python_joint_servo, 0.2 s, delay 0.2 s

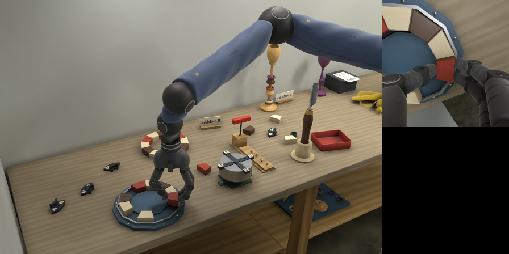R joints 105 -4 -115 73 -70 22 -34, 827 193 874, -1 0 -100, -93 -37 1, 29, tips 0 -26 176, 15 25 178, -15 25 178. Torso joints 622. Base. Camera 359 1131 1717, 34 -80 -49, -92 -39 0
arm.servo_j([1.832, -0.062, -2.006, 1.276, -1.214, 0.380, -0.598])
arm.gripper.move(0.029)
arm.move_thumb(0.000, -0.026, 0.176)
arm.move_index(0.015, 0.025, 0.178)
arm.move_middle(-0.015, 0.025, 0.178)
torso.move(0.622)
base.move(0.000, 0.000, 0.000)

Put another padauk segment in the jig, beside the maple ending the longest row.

arm.servo_j([1.816, -0.064, -2.012, 1.269, -1.206, 0.369, -0.599])
arm.gripper.move(0.014)
arm.move_thumb(0.000, -0.019, 0.174)
arm.move_index(0.015, 0.020, 0.177)
arm.move_middle(-0.015, 0.020, 0.176)
